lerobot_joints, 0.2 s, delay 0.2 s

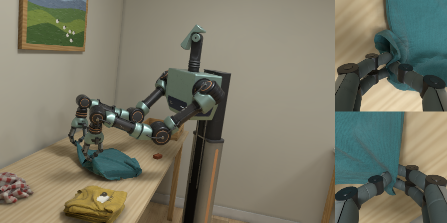R joints 40 -8 70 -7 -105 -9, 625 -176 81, 8 0 -100, 98 21 8, 0, tips 0 -6 142, 12 9 145, -12 9 145. L joints 41 -10 69 8 -110 16, 602 91 96, -3 -27 -96, -99 -11 6, 0, tips 0 5 143, 12 -8 146, -12 -7 145. Torso joints 712. Base. Camera 949 1511 646, -44 -87 -19, -90 43 12
{"right_j1.pos": 39.9, "right_j2.pos": -7.9, "right_j3.pos": 70.0, "right_j4.pos": -7.0, "right_j5.pos": -105.3, "right_j6.pos": -9.2, "right_grip.pos": 0, "right_thumb_x.pos": 0.0, "right_thumb_y.pos": -6.4, "right_thumb_z.pos": 142.2, "right_index_x.pos": 11.5, "right_index_y.pos": 9.4, "right_index_z.pos": 145.2, "right_middle_x.pos": -11.5, "right_middle_y.pos": 8.6, "right_middle_z.pos": 144.8, "left_j1.pos": 41.0, "left_j2.pos": -10.4, "left_j3.pos": 68.9, "left_j4.pos": 8.2, "left_j5.pos": -109.7, "left_j6.pos": 16.4, "left_grip.pos": 0, "left_thumb_x.pos": 0.0, "left_thumb_y.pos": 5.1, "left_thumb_z.pos": 142.6, "left_index_x.pos": 11.5, "left_index_y.pos": -7.5, "left_index_z.pos": 145.5, "left_middle_x.pos": -11.5, "left_middle_y.pos": -6.8, "left_middle_z.pos": 144.7, "t1.pos": 711.6, "forward.pos": 0.0, "left.pos": 0.0, "turn_left.pos": 0.0}

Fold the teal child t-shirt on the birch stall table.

{"right_j1.pos": 38.2, "right_j2.pos": -9.0, "right_j3.pos": 79.3, "right_j4.pos": -6.5, "right_j5.pos": -108.2, "right_j6.pos": -9.4, "right_grip.pos": 0, "right_thumb_x.pos": 0.0, "right_thumb_y.pos": 11.0, "right_thumb_z.pos": 132.1, "right_index_x.pos": 11.5, "right_index_y.pos": -6.9, "right_index_z.pos": 137.6, "right_middle_x.pos": -11.5, "right_middle_y.pos": -7.2, "right_middle_z.pos": 136.9, "left_j1.pos": 37.8, "left_j2.pos": -8.8, "left_j3.pos": 82.5, "left_j4.pos": 12.1, "left_j5.pos": -113.2, "left_j6.pos": 13.8, "left_grip.pos": 0, "left_thumb_x.pos": 0.0, "left_thumb_y.pos": 0.5, "left_thumb_z.pos": 140.5, "left_index_x.pos": 11.5, "left_index_y.pos": -1.1, "left_index_z.pos": 142.8, "left_middle_x.pos": -11.5, "left_middle_y.pos": -1.9, "left_middle_z.pos": 142.7, "t1.pos": 711.6, "forward.pos": 0.0, "left.pos": 0.0, "turn_left.pos": 0.0}
